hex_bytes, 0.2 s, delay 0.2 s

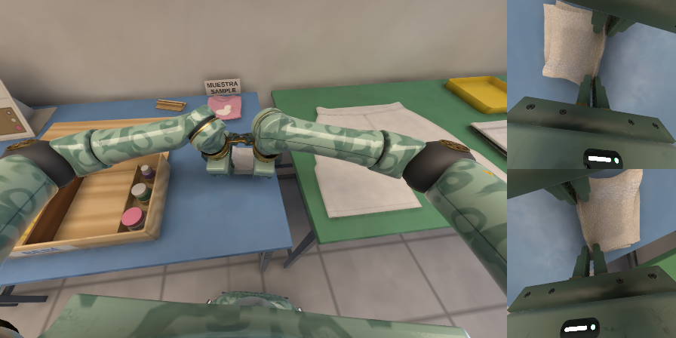R 15 447 323, -12 96 24, 4 -24 97, 8. L -71 445 327, 15 96 23, -5 24 -97, 6. Base. Head 4 54. Camera 486, 0 81 59, 100 0 0

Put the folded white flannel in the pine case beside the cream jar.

81786B74284C802809F4380B79474879E8107F1F27800800800800800
